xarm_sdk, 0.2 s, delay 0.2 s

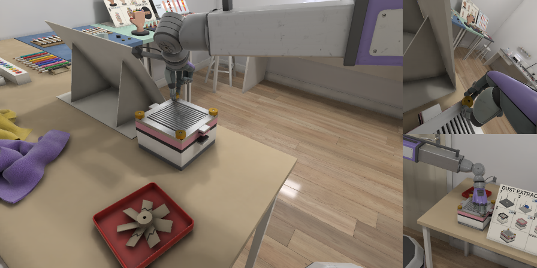R 797 -25 878, 1 0 -100, 46 -89 0, 17, tips 15 31 122, 24 63 123, 6 63 123, -8 29 69, -16 30 59. Base. Camera 391 517 1216, 40 -71 -58, -85 -52 5
arm.set_servo_cartesian([796.9, -25.3, 878.4, -179.9, -0.4, 27.2])
arm.set_gripper_position(158)
arm.move_thumb(14.7, 31.0, 121.5)
arm.move_index(23.6, 63.3, 123.0)
arm.move_middle(6.4, 63.2, 122.6)
arm.move_ring(-8.3, 28.7, 69.2)
arm.move_little(-16.0, 29.7, 59.2)
base.move(0.0, 0.0, 0.0)

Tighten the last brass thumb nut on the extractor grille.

arm.set_servo_cartesian([796.6, -25.6, 878.2, -179.8, 0.1, 22.7])
arm.set_gripper_position(26)
arm.move_thumb(17.5, 48.9, 114.5)
arm.move_index(22.1, 52.1, 120.4)
arm.move_middle(5.8, 52.6, 118.0)
arm.move_ring(-8.3, 28.0, 64.9)
arm.move_little(-16.1, 30.9, 57.4)
base.move(-0.1, 0.0, 0.0)
